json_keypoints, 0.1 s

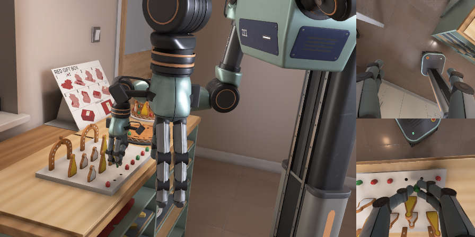R 421 -253 94, 0 0 -100, 47 88 0, 5, tips 0 -12 144, 12 10 145, -12 10 145. L 387 345 343, 0 0 -100, 0 -100 0, 126, tips 0 75 145, 12 -74 147, -12 -74 147. Base. Camera 478 825 573, -21 -93 -29, -98 19 10
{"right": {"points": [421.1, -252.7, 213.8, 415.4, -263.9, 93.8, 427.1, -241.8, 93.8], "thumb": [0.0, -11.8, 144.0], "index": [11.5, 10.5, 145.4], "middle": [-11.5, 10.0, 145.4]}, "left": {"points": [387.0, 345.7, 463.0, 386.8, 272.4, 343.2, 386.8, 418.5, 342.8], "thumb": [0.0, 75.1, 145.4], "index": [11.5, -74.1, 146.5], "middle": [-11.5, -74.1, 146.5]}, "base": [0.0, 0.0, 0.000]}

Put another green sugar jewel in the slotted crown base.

{"right": {"points": [401.2, -293.7, 228.8, 396.2, -302.6, 108.8, 405.6, -284.9, 108.8], "thumb": [0.0, -7.1, 142.2], "index": [11.5, 6.6, 144.4], "middle": [-11.5, 5.4, 143.6]}, "left": {"points": [387.1, 345.1, 463.2, 386.8, 271.9, 343.2, 386.8, 418.0, 343.1]}, "base": [-0.1, -0.1, 0.000]}
